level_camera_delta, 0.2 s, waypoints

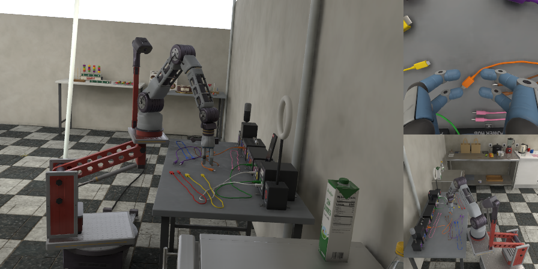R 67 585 1981, 3 100 0, -2 0 100, 32, tips 18 -24 130, 18 24 131, -18 22 131, -18 -22 130. Base. Camera 1420, 1 21 98, 100 -7 0

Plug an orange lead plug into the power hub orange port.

R500500500500503500495t500504500i500496500m500498500r500502500 B500500500
